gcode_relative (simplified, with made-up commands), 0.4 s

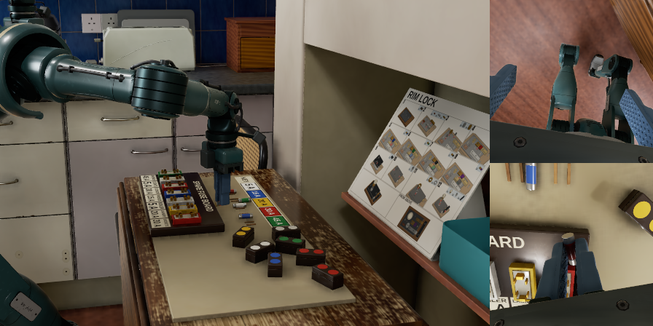R 349 -449 831, 1 0 -100, -41 -91 0, 11. L 311 167 1076, 0 0 -100, 0 -100 0, 110. Base. Camera -701 -1288 1294, 77 57 -27, 60 -80 1

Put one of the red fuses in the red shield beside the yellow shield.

T1 G91 G1 X-44.4 Y47.9 Z-4.3 A-0.2 B0.0 C-13.4 S8.5
